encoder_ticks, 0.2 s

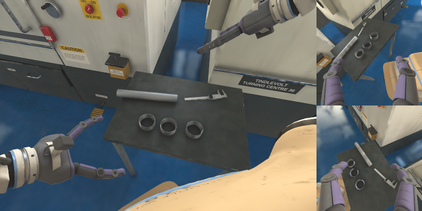R joints 47 99 -11 138 -67 11 -144, 364 -378 1114, 65 26 -72, 33 -94 -4, 111, tips 0 -64 147, 0 64 147. L joints 61 31 -57 139 -68 -21 172, 278 -3 991, 14 -77 -62, -97 1 -23, 126, tips 0 75 146, 0 -74 147. Torso joints 494. Camera 85 -38 1355, 52 -29 -80, -49 -87 0
2581,3180,1920,3620,1290,2169,406,111,0,-64,147,0,64,147,2739,2403,1395,3630,1275,1811,4006,126,0,75,146,0,-74,147,494

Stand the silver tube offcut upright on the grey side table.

2562,3162,1929,3631,1280,2137,477,97,0,-57,146,0,54,146,2739,2403,1395,3630,1275,1811,4006,126,0,75,146,0,-74,147,494
